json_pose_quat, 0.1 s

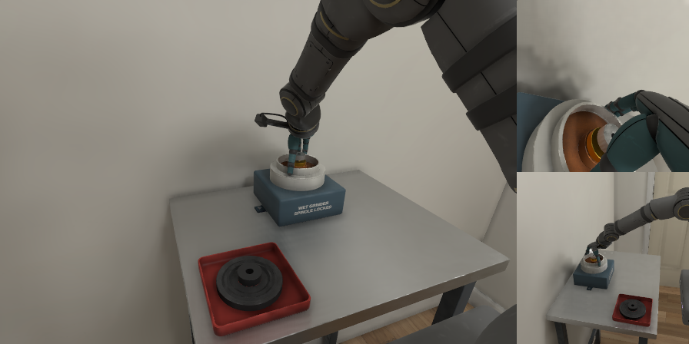R 598 -45 113, 10 1 -99, 76 -64 8, 81, tips 13 -18 99, 18 94 102, 3 93 104. Base. Camera 25 270 374, 85 -33 -41, -35 -94 2
{"arm": {"position": [0.598, -0.045, 0.113], "rotation": [0.019, 0.906, 0.421, 0.048], "gripper": 0.081, "thumb": [0.013, -0.018, 0.099], "index": [0.018, 0.094, 0.102], "middle": [0.003, 0.093, 0.104]}, "base": [0.000, 0.000, 0.000]}

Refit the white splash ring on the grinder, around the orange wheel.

{"arm": {"position": [0.598, -0.045, 0.115], "rotation": [0.017, 0.907, 0.419, 0.046], "thumb": [0.014, -0.018, 0.099], "index": [0.018, 0.096, 0.101], "middle": [0.003, 0.095, 0.103]}}
